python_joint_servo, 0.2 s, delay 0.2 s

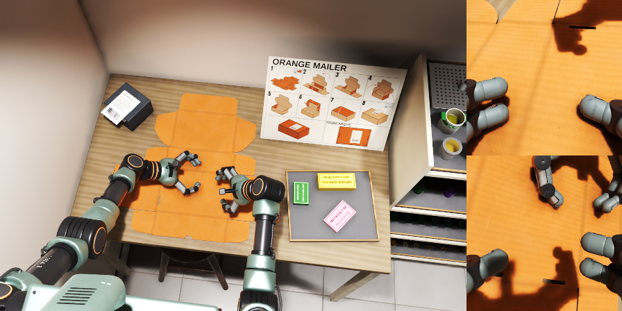R joints 12 -1 83 36 -81 -21, 534 -92 69, 23 59 -77, 89 20 41, 56, tips 0 -37 136, 12 36 136, -12 36 136. L joints 36 -5 25 62 -57 -24, 600 -6 14, 25 -79 -55, -97 -21 -14, 55, tips 0 36 133, 12 -36 136, -12 -36 135. Torso joints 810. Base. Camera 41 -193 1398, 42 5 -91, 12 -99 0
right.servo_j([0.209, -0.018, 1.444, 0.624, -1.405, -0.366])
right.gripper.move(0.056)
right.move_thumb(0.000, -0.037, 0.136)
right.move_index(0.012, 0.036, 0.136)
right.move_middle(-0.012, 0.036, 0.136)
left.servo_j([0.627, -0.092, 0.443, 1.081, -0.988, -0.419])
left.gripper.move(0.055)
left.move_thumb(0.000, 0.036, 0.133)
left.move_index(0.012, -0.036, 0.136)
left.move_middle(-0.012, -0.036, 0.135)
torso.move(0.810)
base.move(0.000, 0.000, 0.000)

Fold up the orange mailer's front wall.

right.servo_j([0.112, -0.049, 1.717, 0.549, -1.538, -0.485])
right.gripper.move(0.057)
right.move_thumb(0.000, -0.037, 0.135)
right.move_index(0.012, 0.036, 0.137)
right.move_middle(-0.012, 0.036, 0.137)
left.servo_j([0.679, -0.090, 0.301, 1.125, -0.944, -0.515])
left.gripper.move(0.059)
left.move_thumb(0.000, 0.038, 0.135)
left.move_middle(-0.012, -0.040, 0.138)
torso.move(0.809)
